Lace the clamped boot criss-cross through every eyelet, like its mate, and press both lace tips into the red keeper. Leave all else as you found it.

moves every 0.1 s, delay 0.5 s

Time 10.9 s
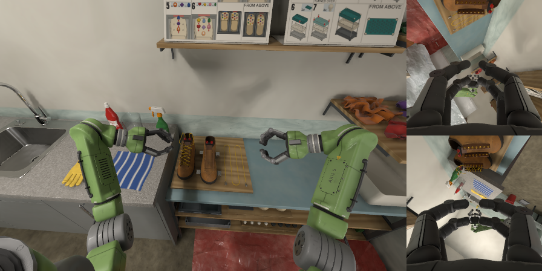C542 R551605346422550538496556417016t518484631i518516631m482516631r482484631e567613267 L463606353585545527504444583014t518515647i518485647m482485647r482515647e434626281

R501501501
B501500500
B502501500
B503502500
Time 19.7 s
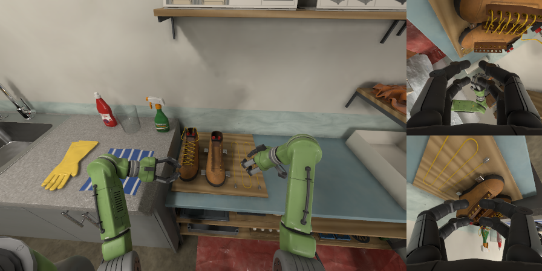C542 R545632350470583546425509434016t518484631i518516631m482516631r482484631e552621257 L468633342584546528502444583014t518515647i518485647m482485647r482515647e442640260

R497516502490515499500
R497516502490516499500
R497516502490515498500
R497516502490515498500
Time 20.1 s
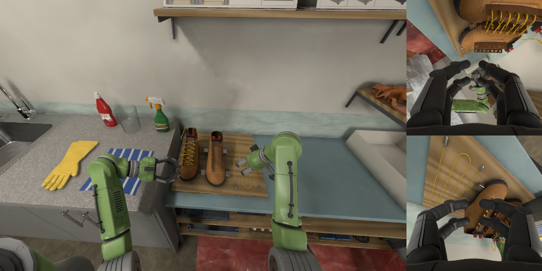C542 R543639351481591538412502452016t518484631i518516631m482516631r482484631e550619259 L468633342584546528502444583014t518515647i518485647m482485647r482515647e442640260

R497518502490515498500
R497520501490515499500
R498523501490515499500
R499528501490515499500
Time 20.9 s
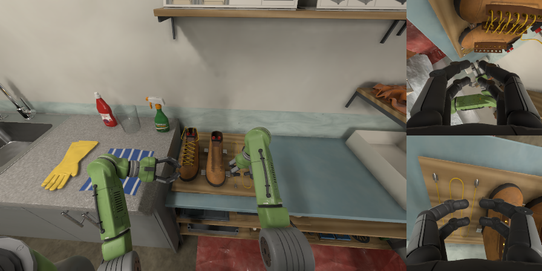C542 R541654352497599513400498496016t518484631i518516631m482516631r482484631e546614270 L468633342584546529502444583014t518515647i518485647m482485647r482515647e442640260

hold
hold
R501500499
hold
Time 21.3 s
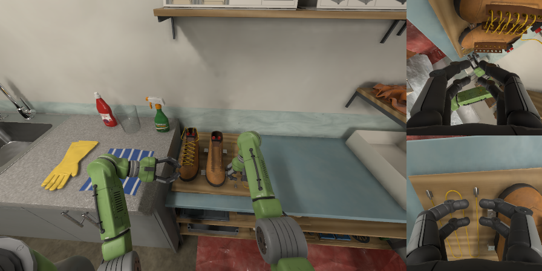C542 R540667353500600501401500514016t518484631i518516631m482516631r482484631e546614276 L468633341584546529502444583014t518515647i518485647m482485647r482515647e442640259

hold
hold
hold
hold
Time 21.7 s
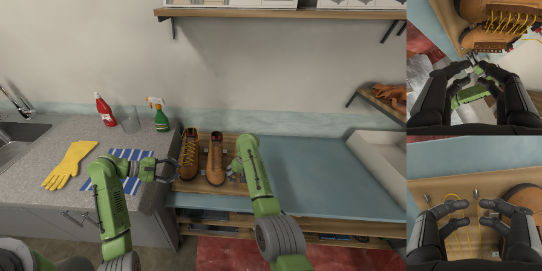C542 R541668352500600500401500515016t518484631i518516631m482516631r482484631e546614276 L468633341584546528502444583014t518515647i518485647m482485647r482515647e442640260

R500500498 L501499498
hold
R501500498 L501500498
hold
R501500499
R501501498
R502504490500499500500
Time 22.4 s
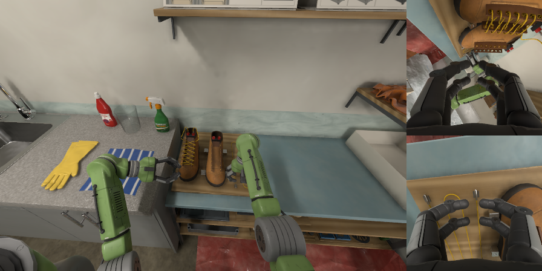C542 R540668352500600500401500515016t518484631i518516631m482516631r482484631e545615275 L468633341584546529503444583014t518515647i518485647m482485647r482515647e442640259

R503509480500498500500
R503512473500497500500
R504513471500496500500
R504515475499496500500
R503516481499497500500
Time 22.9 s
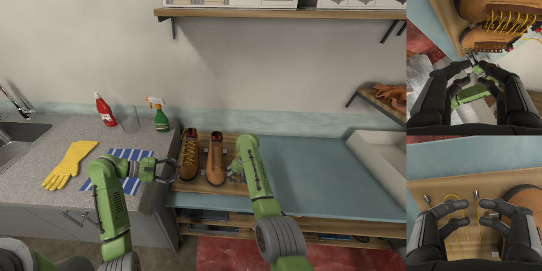C542 R541668350500600500401500514016t518484631i518516631m482516631r482484631e546615274 L468633341584546528502444583014t518515647i518485647m482485647r482515647e442640259

R502516491
R502514498
R502509503
R501504505
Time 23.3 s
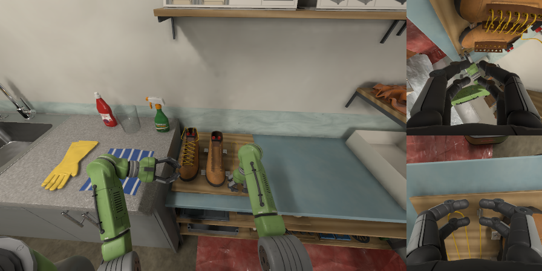C542 R542674340500600500400500509016t518484631i518516631m482516631r482484631e546620263 L468633341584546528503444583014t518515647i518485647m482485647r482515647e442640260

R501501506
R501499505
R501496503
R500492502
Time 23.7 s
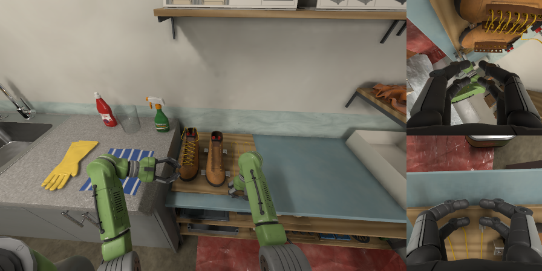C542 R542679338500600500400500508016t518484631i518516631m482516631r482484631e546622261 L468633341584546528502444583014t518515647i518485647m482485647r482515647e442640259

R497492507
R494495513
R493498516
R493500516
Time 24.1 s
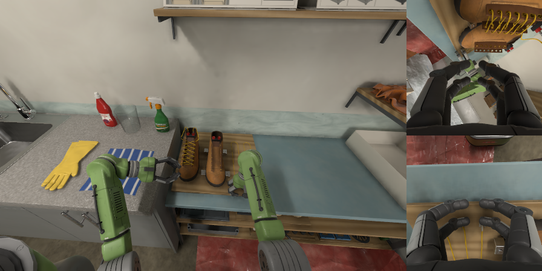C542 R542678341500600500400500508016t518484631i518516631m482516631r482484631e546622264 L468633341584546528502444583014t518515647i518485647m482485647r482515647e442640259

R496500510
hold
L501500498
hold
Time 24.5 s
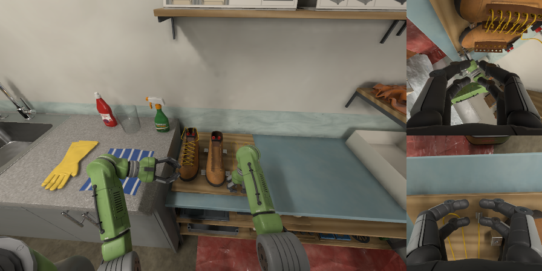C542 R540676346500600500400500508016t518484631i518516631m482516631r482484631e545619269 L468633341584546529502444583014t518515647i518485647m482485647r482515647e442640259

hold
hold
hold
hold
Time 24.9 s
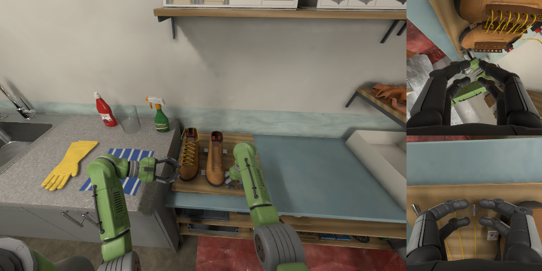C542 R539676348500600500400500508016t518484631i518516631m482516631r482484631e545619271 L468633341584546528503444583014t518515647i518485647m482485647r482515647e442640259

R501504498
R501508498
R500509498
R500508499
R501505499
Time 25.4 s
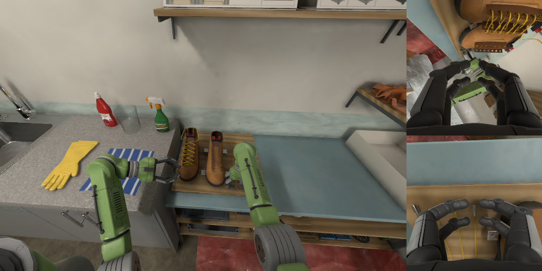C542 R539676348500600500400500508016t518484631i518516631m482516631r482484631e545619271 L468633341584546528502444583014t518515647i518485647m482485647r482515647e442640259

R501502499
hold
hold
hold
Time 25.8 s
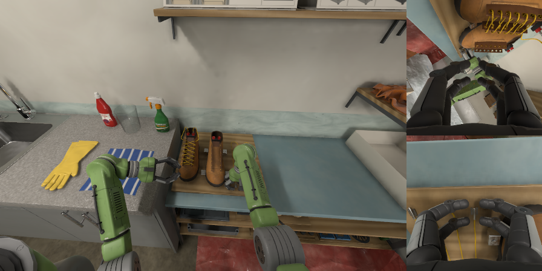C542 R539679348500600500400500508016t518484631i518516631m482516631r482484631e545620271 L468633341584546528502444583014t518515647i518485647m482485647r482515647e442640259

Rt500503500i500497500m500497500r500503500
Rt500505500i500495500m500495500r500505500
R501501499500499500500
Rt500504500i500495500m500495500r500505500
Rt500503500i500495500m500495500r500505500
Rt500503500i500495500m500495500r500505500
Rt500504500i500495500m500495500r500505500
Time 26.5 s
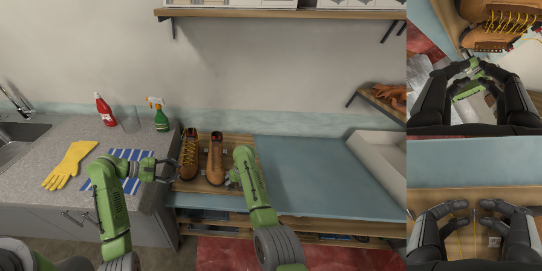C542 R539680348500600500400500508013t518486631i518515631m482515631r482485631e545620271 L468633341584546528502444583014t518515647i518485647m482485647r482515647e442640259

Rt500504500i500496500m500499500r500501500
Rt500499499i500499499m500499499r500501499
Rt500500498i500497497m500496497r500504497
Rt500502498i500495497m500494497r500506497
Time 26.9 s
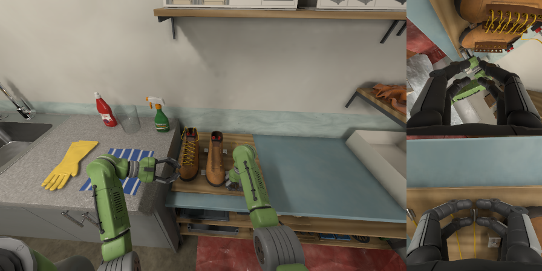C542 R539680348500600500400500507002t518491631i518509631m482509631r482491631e545620271 L468633341584546528502444583014t518515647i518485647m482485647r482515647e442640259

Rm500494497r500506497
Ri500496498
hold
hold
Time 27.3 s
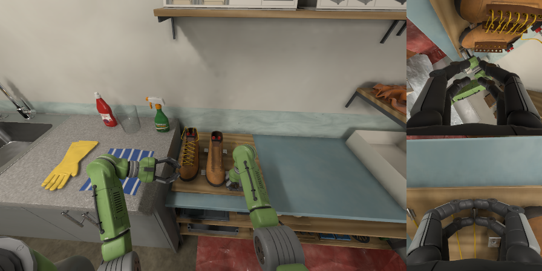C542 R539680348500600500400500507000t518492630i518506630m482508630r482492630e545620271 L468633341584546528502444583014t518515647i518485647m482485647r482515647e442640259

R501497499
R501493499t500500499i500499499m500497498r500504498
R501489499e498499501
R500486499
R499480498501503501500
R497475498503507503500
R495478496504512504500t500501500
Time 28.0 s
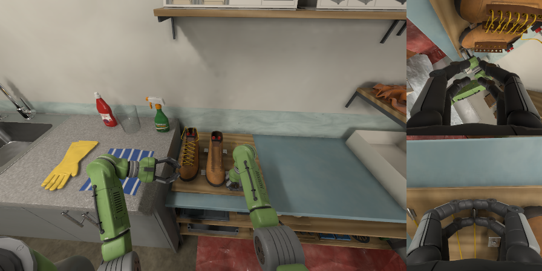C542 R539678348500600500400500507000t518493630i518505630m482508630r482492630e545620271 L468633341584546528502444583014t518515647i518485647m482485647r482515647e442640259

R493482495505515504500
R492486495505516505500
R492488495505517505500
R491490495505517505500
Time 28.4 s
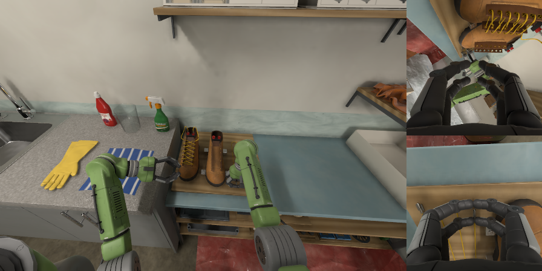C542 R538669347499600502401498512000t518492630i518506630m482508630r482492630e545617269 L468633341584546528503444583014t518515647i518485647m482485647r482515647e442640259

R491491496506517505500e498505486 Le498499501
R490493497506517505500e498509488 Le499498501
R490495497506516505500e498507487
R490497497506516505500e498506487 Le499498501
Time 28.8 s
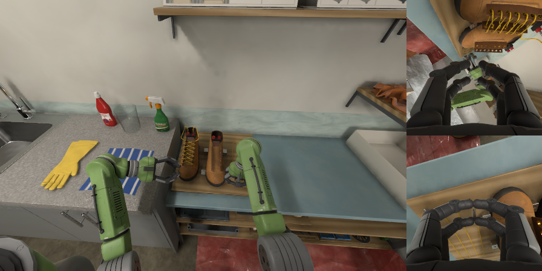C542 R534662346494599511407490534000t518492630i518506630m482508630r482492630e545616264 L468633341584546528503444583014t518515647i518485647m482485647r482515647e442640260

R489498498506517505500
R488499499506517506500
R488500499506517505500
R489500499506516505500
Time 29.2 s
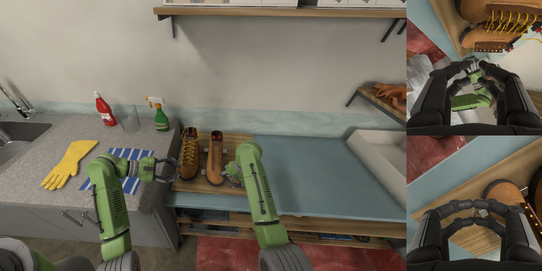C542 R529659345491597522419480555000t518492630i518506630m482508630r482492630e545618258 L468632341584546528503444583014t518515647i518485647m482485647r482515647e442639260

R489500499506516505500
R488500498506517505500
R488500498506517505500
R488500499506517505500
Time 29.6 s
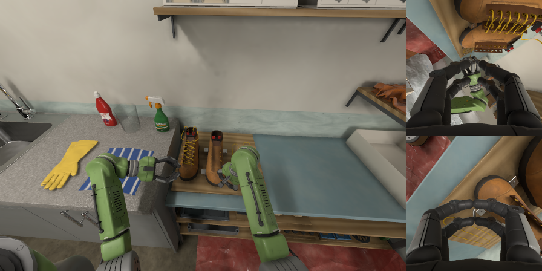C542 R524658346491594532437469571000t518492630i518506630m482508630r482492630e544620252 L468632341584546528502444583014t518515647i518485647m482485647r482515647e442639259

R488501499506517505500
R488500499506516505500
R488499499506516505500
R488497502506517505500
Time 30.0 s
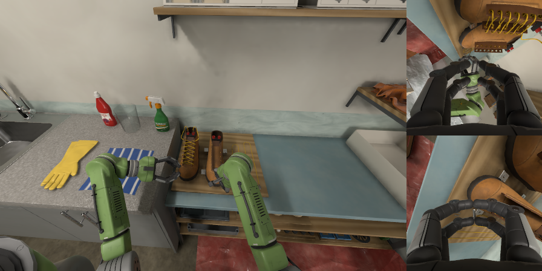C542 R519658346494590542459459581000t518492630i518506630m482508630r482492630e544622248 L468632341584546528502444583014t518515647i518485647m482485647r482515647e442639259

R489495506506516505500
R492491511504512504500
R496488515503507502500
R499487516
